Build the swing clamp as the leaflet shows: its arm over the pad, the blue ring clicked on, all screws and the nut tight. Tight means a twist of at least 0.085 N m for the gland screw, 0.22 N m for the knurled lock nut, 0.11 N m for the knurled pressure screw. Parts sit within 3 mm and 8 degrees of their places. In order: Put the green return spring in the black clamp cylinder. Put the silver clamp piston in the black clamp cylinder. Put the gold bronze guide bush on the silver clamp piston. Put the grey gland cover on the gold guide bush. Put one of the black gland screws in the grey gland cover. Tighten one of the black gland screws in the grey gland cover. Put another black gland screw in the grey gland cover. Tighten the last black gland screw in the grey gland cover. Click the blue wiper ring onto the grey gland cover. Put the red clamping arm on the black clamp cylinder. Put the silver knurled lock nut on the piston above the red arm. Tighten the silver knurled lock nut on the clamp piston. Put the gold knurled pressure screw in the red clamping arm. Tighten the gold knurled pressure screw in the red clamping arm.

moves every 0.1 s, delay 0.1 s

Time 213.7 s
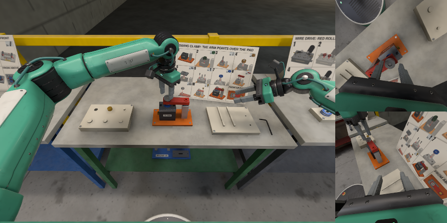C546 R572603366427559534542500591052e655571264 L496600370501600501430500571044e412557330 E500546

L471498502500461500500
L473501502500454500500
L478501501500453500500
L480501501500450500500
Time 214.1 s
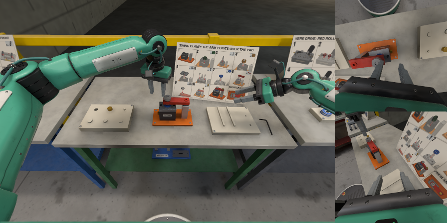C546 R572602366427559534542500591052e655571264 L487600371501600502404500527044e406557328 E500546

R499499499500501500500 L479502501500448500500
L478504501500447500500
L478505501500447500500
L477505501500446500500
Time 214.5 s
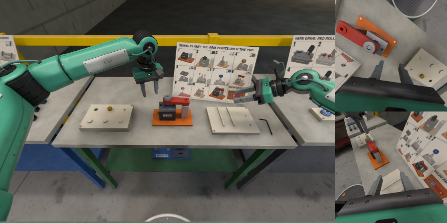C546 R572603367427559534543500590052e655571264 L477602373499600501417500445044e398558325 E500546

L477505501500446500500
L476507501500447500500
L475508501500447500500
L474509502500447500500
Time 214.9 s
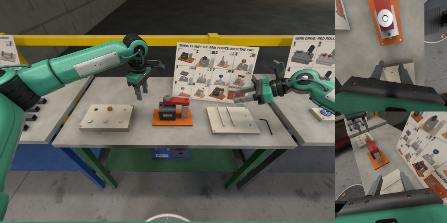C546 R572603367427559534543500590052e655571264 L467605373499600500480500402044e391560322 E500546

L475509502500448500500
L476509502500449500500
L478508501501451500500
L479508501501450500500
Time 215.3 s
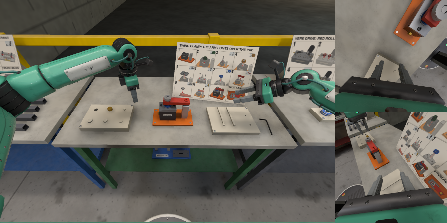C546 R572603366427559534543500590052e655571264 L458609375499600500551500414044e385563318 E500546

L479509501501448500500
L478509501500447500500
L477509501500447500500
L478509501500447500500
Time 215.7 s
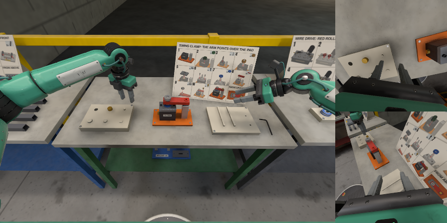C546 R572603367427559534543500590052e655571264 L450612375500600500593500464044e380565315 E500546

L478509501500447500500
L478509502501446501500e490504492
L477509502501446501500e490502492
L478509501500447500500
